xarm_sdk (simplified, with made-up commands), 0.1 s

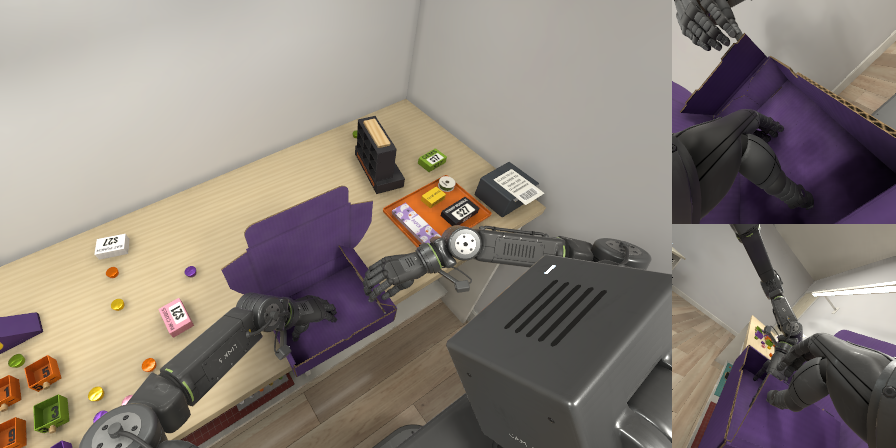R 380 -87 132, 13 56 -82, 18 80 57, 27, tips 12 18 105, 18 59 106, 3 58 105, -10 60 102, -23 61 92. L 441 42 13, 1 -3 -100, 5 100 -3, 81, tips 13 9 103, 18 -89 104, 3 -90 105, -11 -90 102, -23 -88 86. Base. Camera 102 183 865, 53 -32 -79, -54 -84 -2
right.set_servo_cartesian([380.4, -87.3, 131.5, 145.1, 0.1, 167.4])
right.set_gripper_position(290)
right.move_thumb(12.1, 18.5, 104.8)
right.move_index(17.7, 58.7, 105.7)
right.move_middle(3.2, 58.4, 105.0)
right.move_ring(-10.1, 59.6, 101.7)
right.move_little(-23.1, 61.0, 91.9)
left.set_servo_cartesian([440.8, 41.9, 12.9, -178.4, 0.8, 176.9])
left.set_gripper_position(850)
left.move_thumb(12.9, 9.5, 102.9)
left.move_index(17.9, -89.3, 104.2)
left.move_middle(3.5, -89.6, 105.2)
left.move_ring(-10.5, -89.9, 102.5)
left.move_little(-23.3, -87.8, 85.7)
base.move(0.0, 0.0, 0.0)

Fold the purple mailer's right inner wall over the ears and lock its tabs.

right.set_servo_cartesian([381.9, -83.8, 129.7, 144.9, 0.0, 167.3])
right.set_gripper_position(248)
right.move_thumb(12.3, 21.6, 103.8)
right.move_index(17.6, 58.7, 105.9)
right.move_middle(3.2, 58.5, 105.0)
right.move_little(-23.1, 60.8, 91.9)
left.set_servo_cartesian([439.8, 42.9, -2.5, -181.3, -0.2, 176.8])
left.move_thumb(13.0, 5.8, 103.2)
left.move_index(17.8, -89.3, 104.5)
left.move_middle(1.6, -91.1, 106.9)
left.move_little(-23.3, -88.2, 86.1)
base.move(-0.1, 0.0, 0.0)
